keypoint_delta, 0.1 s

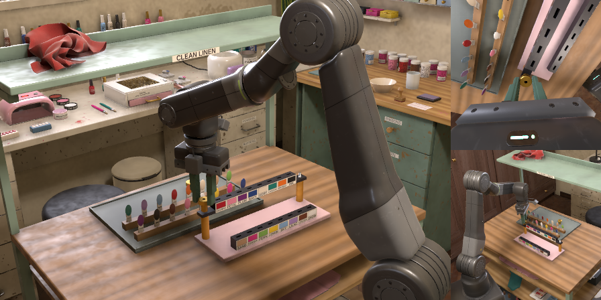R -65 588 1115, 0 100 0, 89 0 -45, 26. Base. Camera 706, -1 39 92, 100 3 0

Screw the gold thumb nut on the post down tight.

R500501501521499509481499491 B500500500
